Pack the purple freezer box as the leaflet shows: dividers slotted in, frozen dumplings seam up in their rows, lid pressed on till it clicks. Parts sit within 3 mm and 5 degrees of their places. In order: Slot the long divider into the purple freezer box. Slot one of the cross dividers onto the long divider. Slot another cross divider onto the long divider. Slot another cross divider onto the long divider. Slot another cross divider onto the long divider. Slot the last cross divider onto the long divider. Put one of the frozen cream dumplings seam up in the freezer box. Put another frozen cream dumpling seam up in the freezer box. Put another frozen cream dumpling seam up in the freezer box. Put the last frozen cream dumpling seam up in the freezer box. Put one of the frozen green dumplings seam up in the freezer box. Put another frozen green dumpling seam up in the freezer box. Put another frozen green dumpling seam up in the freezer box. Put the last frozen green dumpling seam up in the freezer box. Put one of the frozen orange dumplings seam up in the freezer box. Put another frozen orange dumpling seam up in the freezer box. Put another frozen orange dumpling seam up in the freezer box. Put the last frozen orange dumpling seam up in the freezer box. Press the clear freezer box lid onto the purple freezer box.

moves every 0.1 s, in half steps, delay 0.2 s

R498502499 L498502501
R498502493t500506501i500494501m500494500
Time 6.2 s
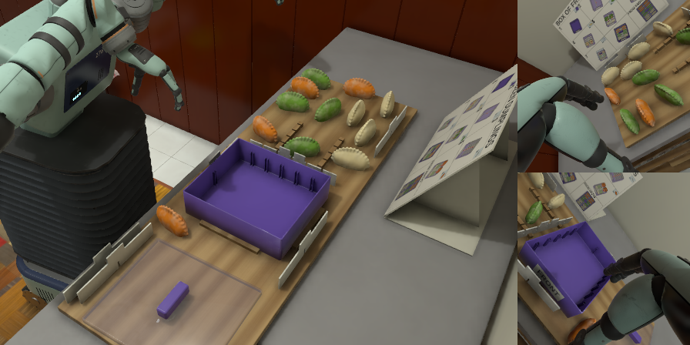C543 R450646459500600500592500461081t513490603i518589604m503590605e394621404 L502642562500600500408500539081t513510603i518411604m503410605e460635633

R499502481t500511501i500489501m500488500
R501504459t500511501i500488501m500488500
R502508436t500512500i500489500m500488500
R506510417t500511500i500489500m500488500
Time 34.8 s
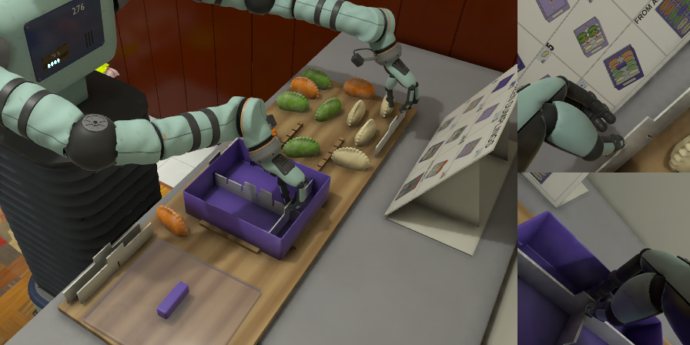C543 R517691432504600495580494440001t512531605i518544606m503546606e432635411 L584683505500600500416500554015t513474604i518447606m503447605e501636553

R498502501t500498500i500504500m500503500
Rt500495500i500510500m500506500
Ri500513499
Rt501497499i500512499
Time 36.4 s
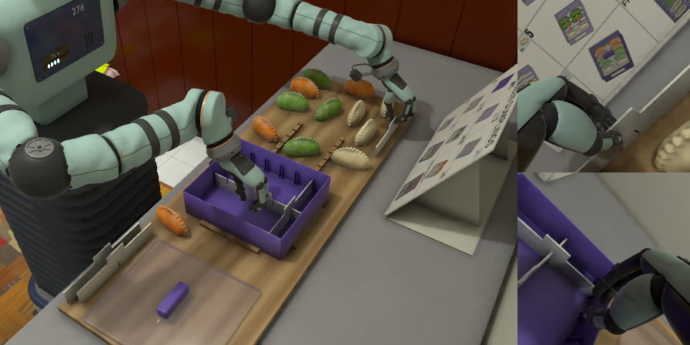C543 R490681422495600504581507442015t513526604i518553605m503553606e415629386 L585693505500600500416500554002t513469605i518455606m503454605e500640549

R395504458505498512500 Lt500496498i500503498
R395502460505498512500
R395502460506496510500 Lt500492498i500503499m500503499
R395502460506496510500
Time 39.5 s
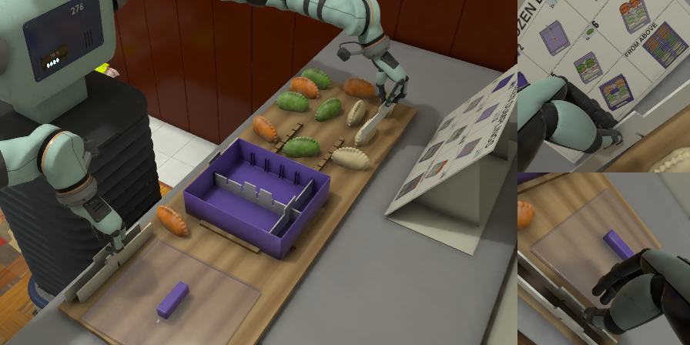C543 R431682399478597514581526448015t513526604i518553605m503553606e360616366 L570673492502600500415501553000t513469605i518458606m504456605e500634559

L414502427
L414502427498498501500
L414502427498496501500
L416500426
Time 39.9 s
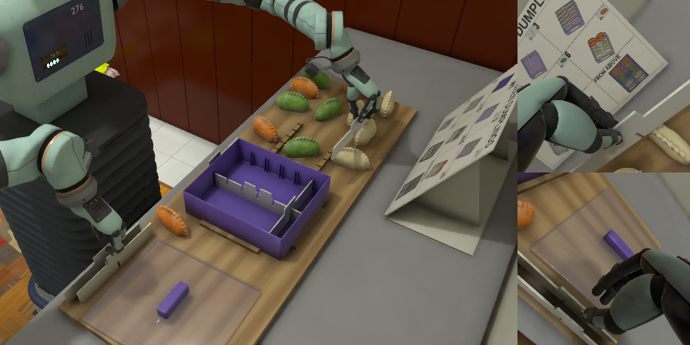C543 R431682399478597514581526448015t513526604i518553605m503553606e360616366 L549673474502600499413502550000t513469605i518458606m504456605e500636555

L416500428500498500500
L416500428500496500500
L414502427500496500500
L415502430e498504431
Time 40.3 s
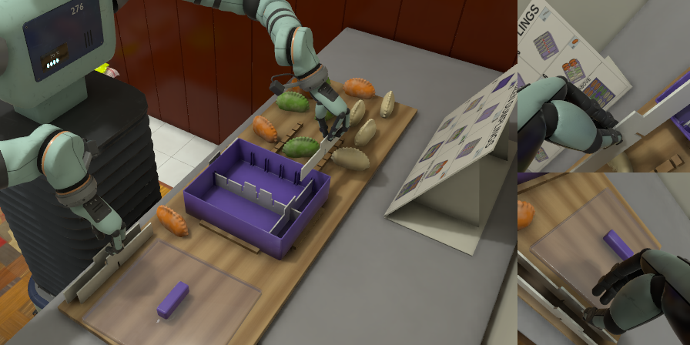C543 R431682399478597514581526448015t513526604i518553605m503553606e360616366 L533673460502600499412503548000t513469605i518458606m504456605e501639543

L422504436498498499500
L430506442498496499500
L449504458
L467504475
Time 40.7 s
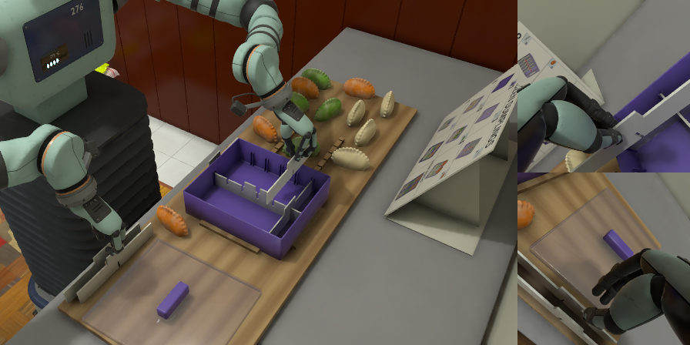C543 R431682399478597514581526448015t513526604i518553605m503553606e360616366 L516673444503600498411503546000t513469605i518458606m504456605e499641529

L484502490
hold
hold
hold
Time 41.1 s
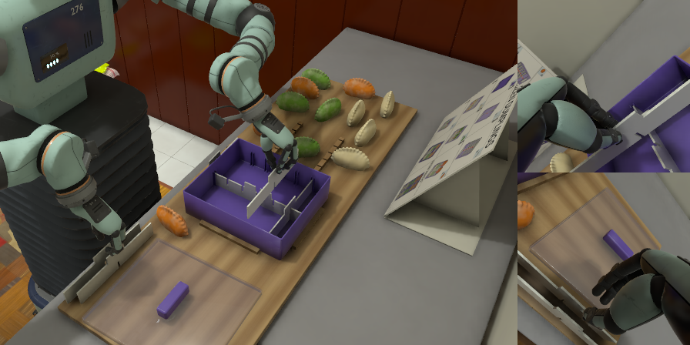C543 R431682399478597514581526448015t513526604i518553605m503553606e360616366 L510674439503600498411503545000t513469605i518458606m504456605e498641524

hold
hold
L501502504
hold
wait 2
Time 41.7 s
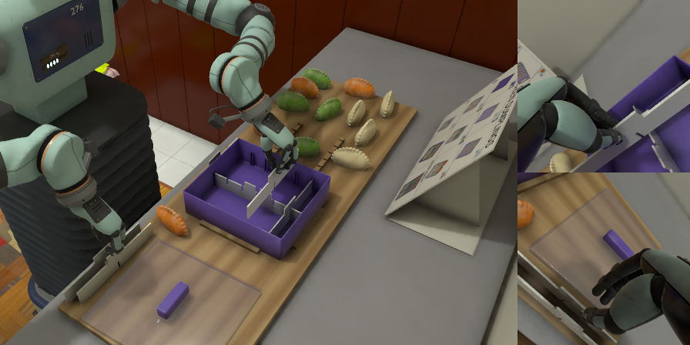C543 R431682399478597514581526448015t513526604i518553605m503553606e360616366 L510674440503600498411503545000t513469605i518458606m504456605e498642525

L499502502
L499504504501502502500
L499510504
L499516502
L499522502
L499524502
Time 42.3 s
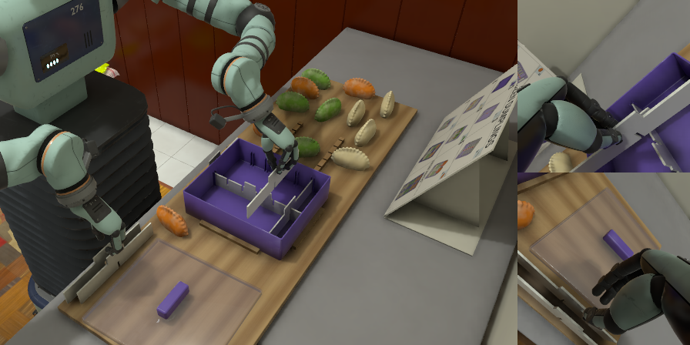C543 R431682399478597514581526448015t513526604i518553605m503553606e360616366 L510676440502600499411502546000t513469605i518458606m504456605e498642525

L499524502
L499524502
L498520501
L498514501
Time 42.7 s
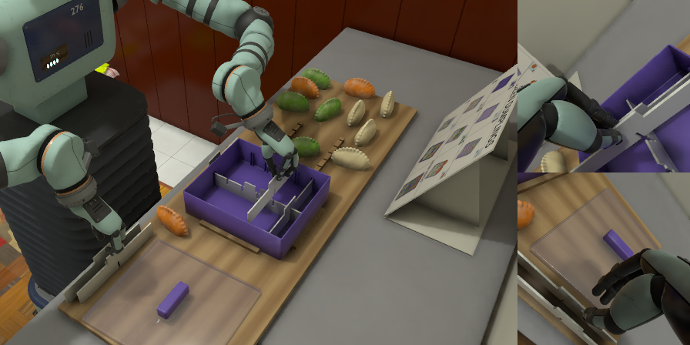C543 R431682399478597514581526448015t513526604i518553605m503553606e360616366 L510681440502600499411502546000t513469605i518458606m504456605e497645526

L499510502
L499510502
hold
hold
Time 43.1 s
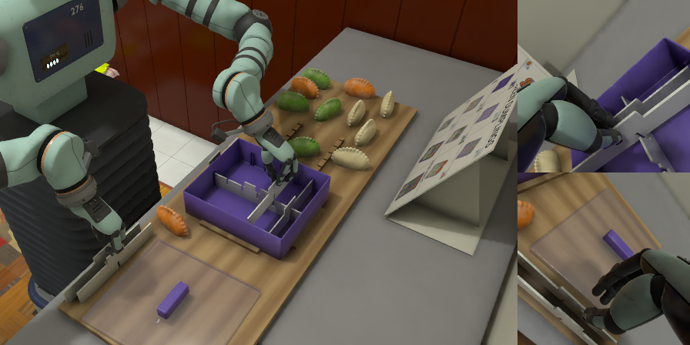C543 R431682399478597514581526448015t513526604i518553605m503553606e360616366 L510683440502600499411502546000t513469605i518458606m504456605e497646526

hold
L498508501
L498516501499500502500
L500518500
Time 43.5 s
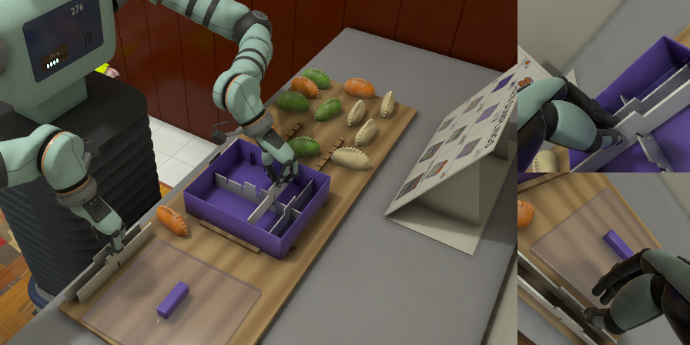C543 R431682399478597514581526448015t513526604i518553605m503553606e360616366 L510684440502600499411502546000t513469605i518458606m504456605e496647526

L500516500
L498514501
L497510503
L499506502
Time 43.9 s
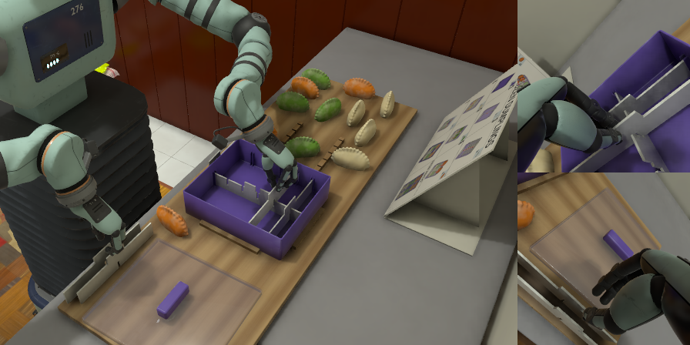C543 R431682399478597514581526448015t513526604i518553605m503553606e360616366 L510688440501600499411501546000t513469605i518458606m504456605e496648526

L499506502
hold
hold
L498498501502500499500
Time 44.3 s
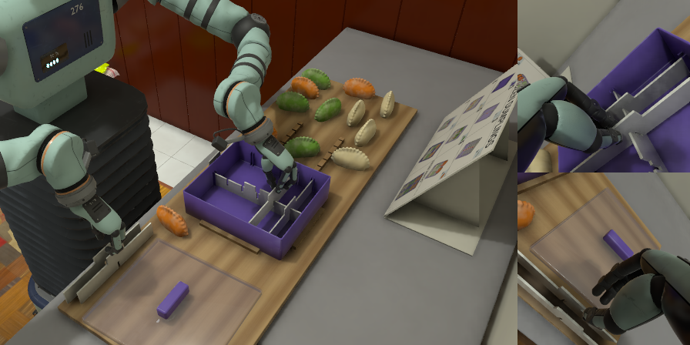C543 R431682399478597514581526448015t513526604i518553605m503553606e360617366 L510688440501600499411501546000t513469605i518458606m504456605e496648526

L498492501505500497500
L498492499
hold
hold
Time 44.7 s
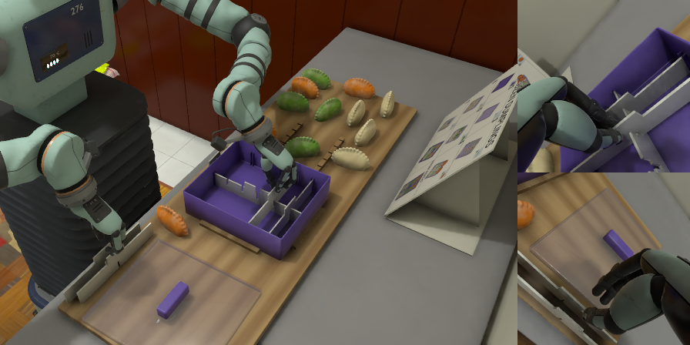C543 R431682399478597514581526448015t513526604i518553605m503553606e360617366 L510687440502600501411501546000t513469605i518458606m504456605e496648525

hold
L499500502498500501500
L501500502497500503500
L499504502
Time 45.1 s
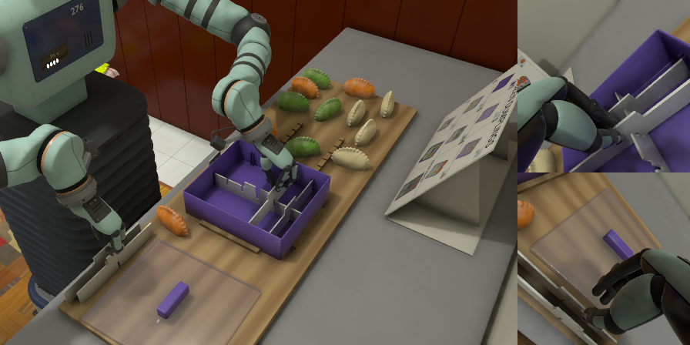C543 R431682399478597514581526448015t513526604i518553605m503553606e360616366 L510686440502600501411501546000t513469605i518458606m504456605e496648525

L499508502499500502500
L499510502
L499510502
hold
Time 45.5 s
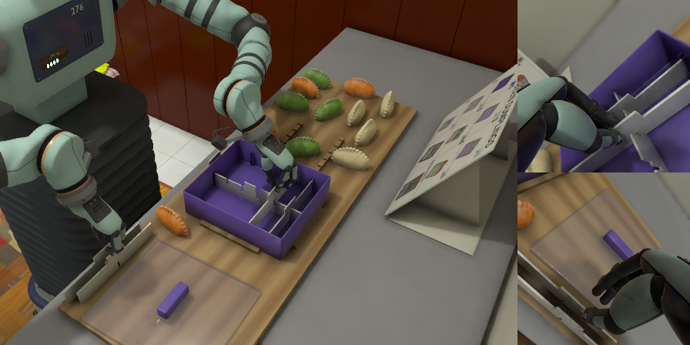C543 R431682399478597514581526448015t513526604i518553605m503553606e360616366 L510687440500600500411500546000t513469605i518458606m504456605e496648525

hold
hold
L499510504498500499500
L499516504
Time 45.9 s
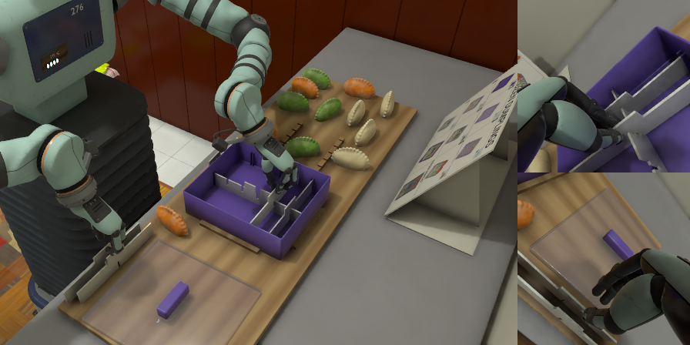C543 R431682399478597514581526448015t513526604i518553605m503553606e360616366 L510688440500600500411500546000t513469605i518458606m504456605e496648525

L499516502
L499512502t501494499i500502500m500501500
L499508502t500498500i500501500
Lt500501500i500499500m500499500
